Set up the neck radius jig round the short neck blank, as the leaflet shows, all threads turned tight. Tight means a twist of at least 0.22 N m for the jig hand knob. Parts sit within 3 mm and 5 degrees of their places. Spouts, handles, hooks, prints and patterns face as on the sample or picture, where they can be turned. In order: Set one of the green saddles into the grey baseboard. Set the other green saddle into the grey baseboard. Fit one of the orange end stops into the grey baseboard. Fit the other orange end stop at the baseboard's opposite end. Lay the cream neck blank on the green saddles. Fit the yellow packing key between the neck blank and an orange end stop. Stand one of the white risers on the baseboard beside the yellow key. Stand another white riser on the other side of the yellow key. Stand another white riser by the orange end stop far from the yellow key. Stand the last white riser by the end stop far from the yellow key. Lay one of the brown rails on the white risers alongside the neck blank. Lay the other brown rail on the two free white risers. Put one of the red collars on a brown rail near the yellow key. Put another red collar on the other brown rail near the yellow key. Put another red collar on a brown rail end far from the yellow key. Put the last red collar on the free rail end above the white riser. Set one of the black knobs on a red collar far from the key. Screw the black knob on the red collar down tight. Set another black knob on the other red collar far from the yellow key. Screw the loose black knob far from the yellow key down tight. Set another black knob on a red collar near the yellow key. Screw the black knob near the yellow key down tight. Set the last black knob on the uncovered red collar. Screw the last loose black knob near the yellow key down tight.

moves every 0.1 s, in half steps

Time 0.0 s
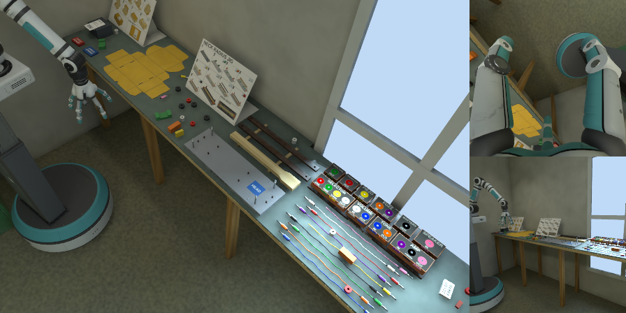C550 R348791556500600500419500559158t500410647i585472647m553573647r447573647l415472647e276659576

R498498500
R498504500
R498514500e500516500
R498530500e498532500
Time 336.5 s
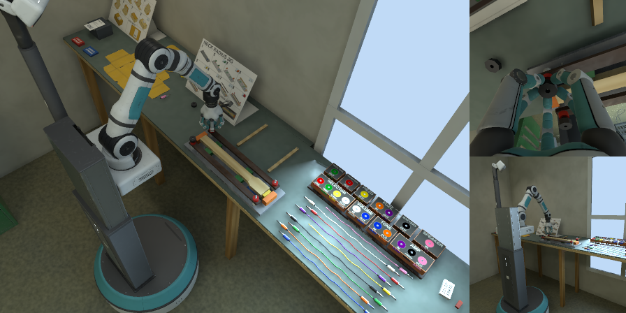C550 R483834572500600500447500415029t500478646i522492646m514518646r486518646l479493646e435695524

R500500498500454500500m500501500r500501500l499500500
R500500498500416500500t500497500i503500500m502502500r499503500l497499500
R500498498500400500500t500494500i505498500m504505500r497505500l494498500
R499498496500398500500t500493500i505499500m505506500r497505500
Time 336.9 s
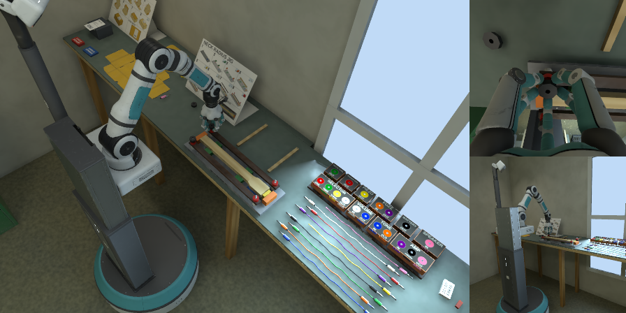C550 R483834572500600500498500400035t500474646i524492646m515520646r485521646l476492646e435695524

R499498496500398500500t500496500m503505500
R500498498500398500500m501502501r499501501l498499501
R500498498500398500500i501500501
R500498498500398500500r500500501
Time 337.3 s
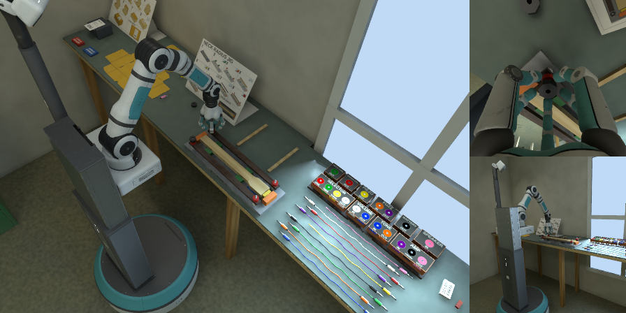C550 R483834572500600500569499428044t500470646i528491646m518524647r483524646l472491647e435695524

R500498498500398502500
R500498498500398502500
R502498498500398500500
R502498498502398500500
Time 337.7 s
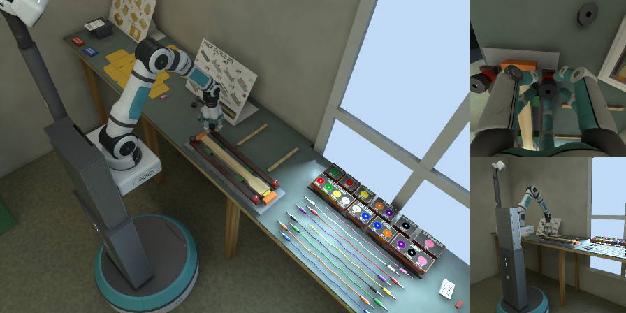C550 R483834572500600500600500498044t500470646i528491647m518524647r482524647l472491647e435695524

R500498498502398500500
R499498496500398500500
R499498496500398500500
R500500498500398500500
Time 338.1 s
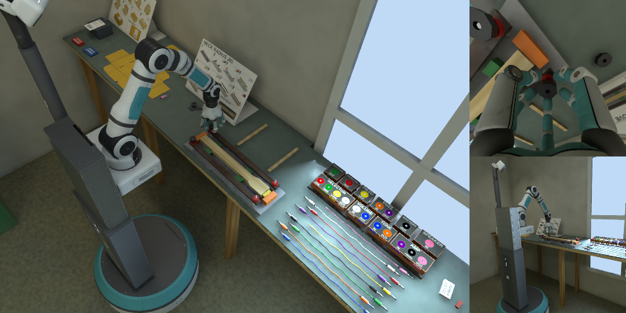C550 R483834572500600500572500569044t500470646i528491647m518524647r482524647l472491647e435695524

R500498498500398500500
R500498498500398500500
R500498498500398500500
R499498496500398500500
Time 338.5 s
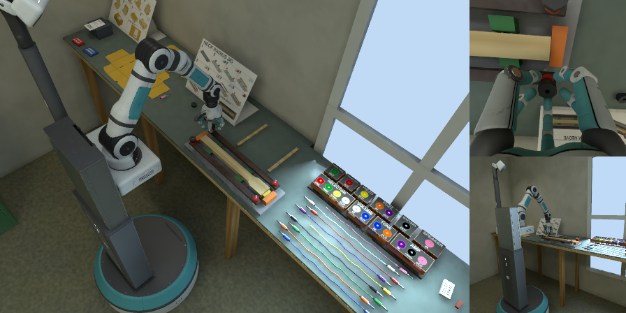C550 R483834572500600500512500599044t500470646i528491647m518524647r482524647l472491647e435695524

R500498498500398500500
R500498498500398500500
R500498498502398500500
R500498498502398500500
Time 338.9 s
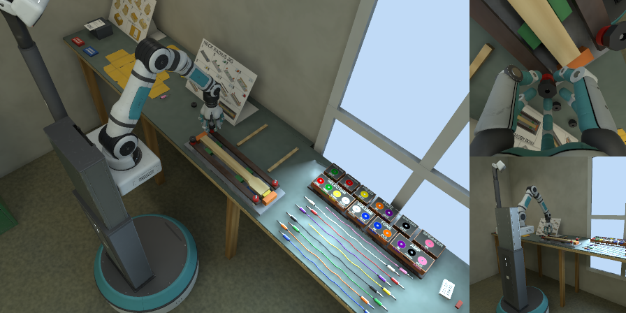C550 R483834572500600500431500572044t500470646i528491647m518524647r482524647l472491647e435695524

R499498496500402498500
R499500496500434498500
R500498498500474500500
hold
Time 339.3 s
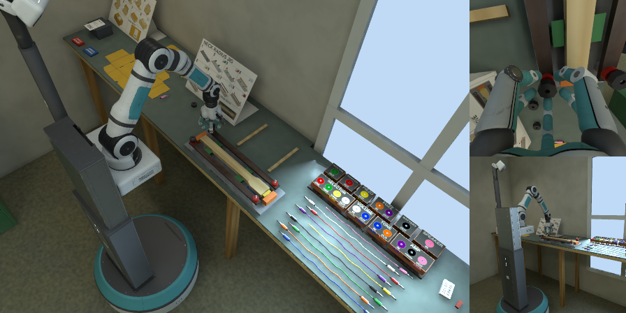C550 R483834572500600500405500531044t500470646i528491647m518524647r482524647l472491647e435695524

hold
Ri498501500m499499500r501499500l501501500
Rt500503501i495502500m497496500r503496500l505502500
R499500496500502500500t500504501i495502500m496495500r503495500
Ri494502500r503495500l505502500
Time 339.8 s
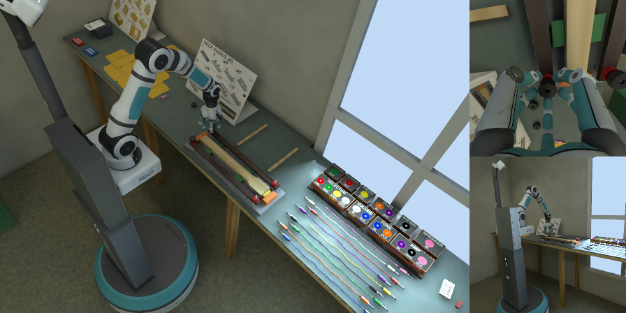C550 R483834572500600500405500531040t500471647i526492647m517522647r484523647l474492647e435695524

R500498498t500506500m497496500r503496500l505502500
R500498498500508500500t500504498i495501498m497496498r503496498l505501498
R500498498500546500500t500509496i489504494m493490494r507490494l511504494
R500498498502584500500t500511494i483505491m490487491r510486491l516505491
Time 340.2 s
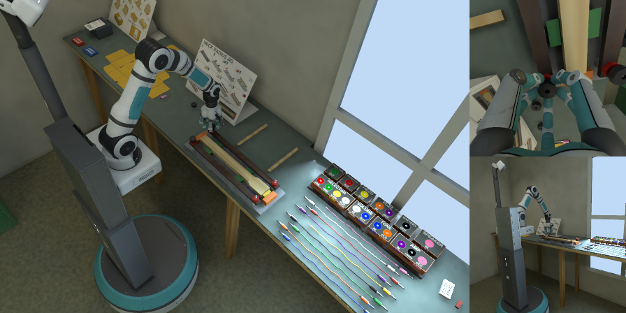C550 R483834572500600500411500546029t500477646i521493647m513517646r487519647l478493646e435695524

R502496498502598500500t500511494i483506490m490487491r510485490l517505490
R502496498500602500500t500514492i479508487m488484488r512481487l521506488
R500496498500602500500i479509487m487483488r512480487
R500494498500602500500t500514493r512480487l522506487
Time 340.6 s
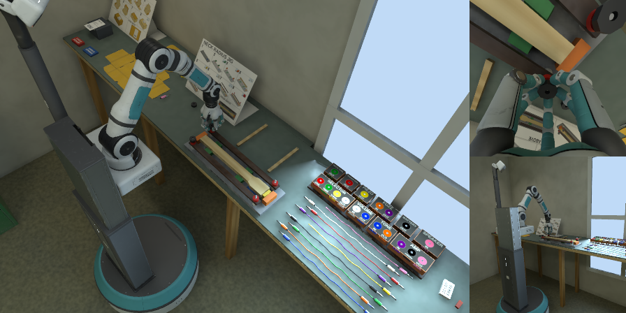C550 R483834572500600500459500591027t500478645i520493646m512516645r488518646l479494646e435695524

R499494496500602500500i479509487
R501494496500602500500
R499494496502602500500
R499494496502602500500
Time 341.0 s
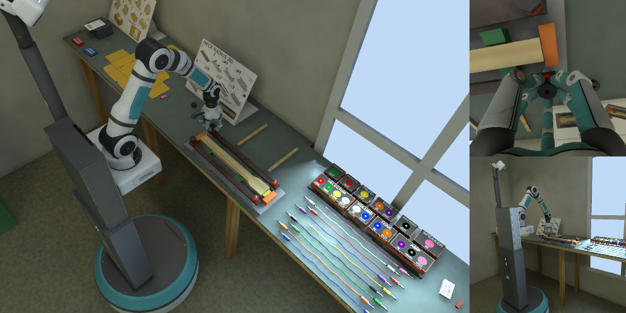C550 R483834572500600500544500590026t500478645i520493646m512517645r488518646l479494646e435695524

R499494496500604500500
R499494496500604500500
R499494496500602500500
R499494496500602502500
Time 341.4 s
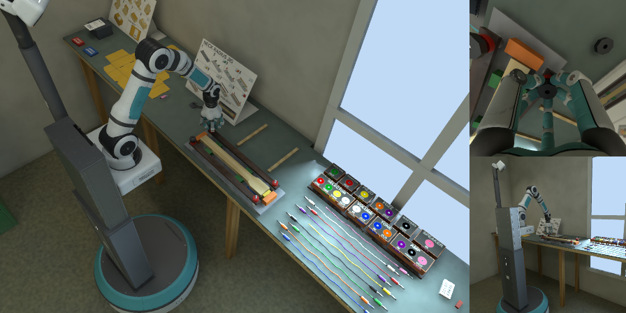C550 R483834572500600500595500532026t500478645i520493646m512517645r488518646l479494646e435695524

R499494496500602500500i480509487m489483488r511479487l522505488
R499494496500602500500
R499494496500602500500
R499494496500602500500
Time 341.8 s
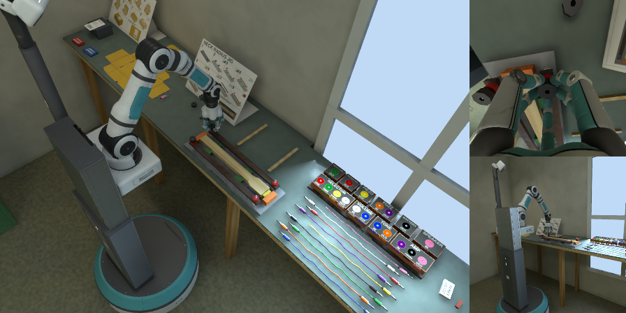C550 R483834572500600500594500465026t500478645i520493646m512517645r488518646l480494646e435695524

R497494496502602500500
R497494496502602500500t500513493i480509488m489484489r510480487l521505488
R497494496500602500500
R498494498500602500500
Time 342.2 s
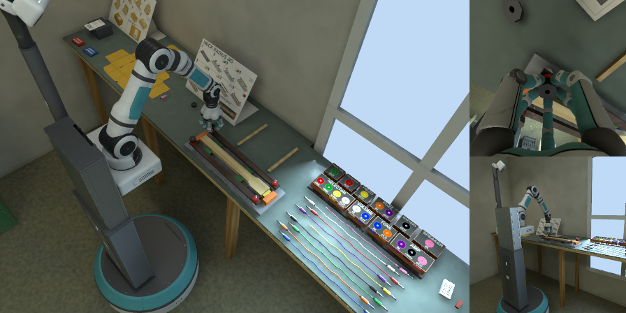C550 R483835572500600500532500405027t500478645i520493646m512517645r487518646l480494646e435695524

R498494498500602500500
R498494498500602500500
R498494498500600500500
R500494498500568500500
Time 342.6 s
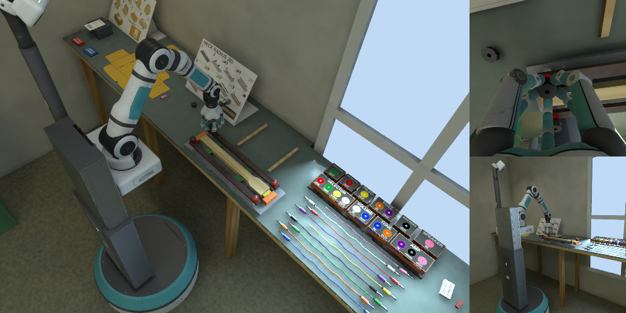C550 R483835572500600500457500410027t500478645i520493646m512517645r487518646l480494646e435695524

R500494498500526500500
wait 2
Rt500508496i488506493m494490494r506488493l513503493
Rt500501499i498501499m499498499r501498499l502501499
Rt500499500i501500500m500501500r500501500l499500500
R498494498500496500500
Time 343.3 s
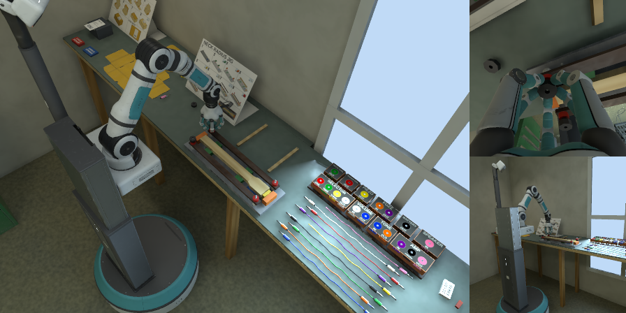C550 R483834572500600500447500415029t500477646i521493646m512518646r487519646l478493646e435695524

R498496498500482500500t500499500m500500499r500500499
R500500498500464500500i500500499m500500499r499500499l499500499
R500500498500436500500t500496499i503499499m502502499r497503499l496499499
R500500498500410500500t500494500i507497500m505505500r496504500l493497500
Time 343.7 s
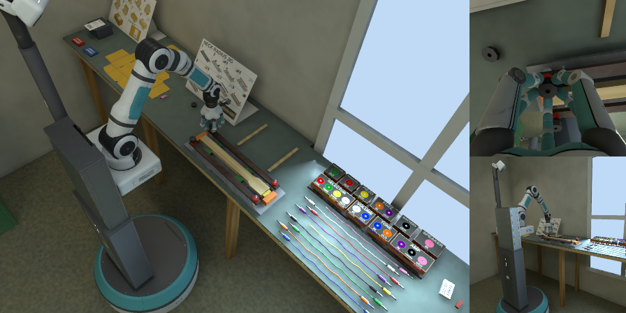C550 R483834572500600500473500404033t500475646i523493646m513520646r486520646l477493646e435695524

R500498498500398500500m506505501r497504501
R499498496500396500500t500498501i504498501r498503501l496498501
R499498496500396500500t500500501m502502501
R499498496500396502500
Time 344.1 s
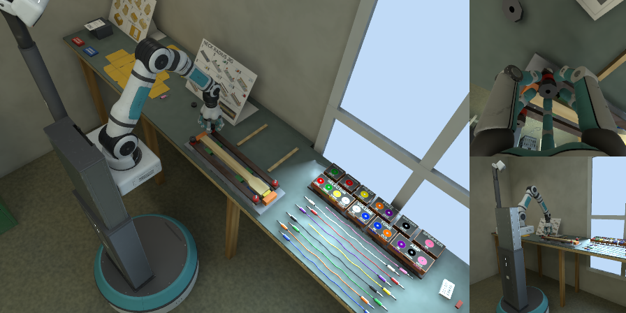C550 R483834572501600500550499413043t500470646i529490647m518525646r483524646l471491646e435695524

R500498498500396502500
R502500498500396500500
R500500498500396500500
R500498498500396500500
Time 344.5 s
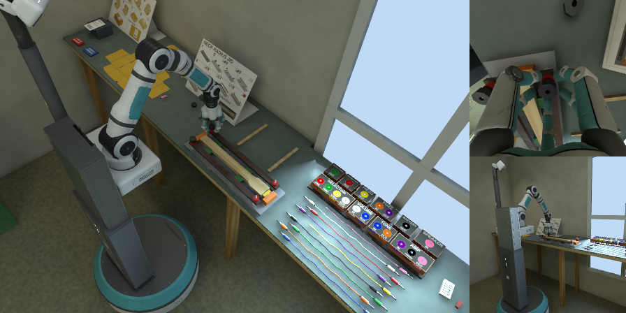C550 R483835572500600500594500466044t500471647i529490647m518525647r483524646l471490646e435695524

R500498498502396500500
R499498496500396500500
R499498496500396500500
R500498498500396500500
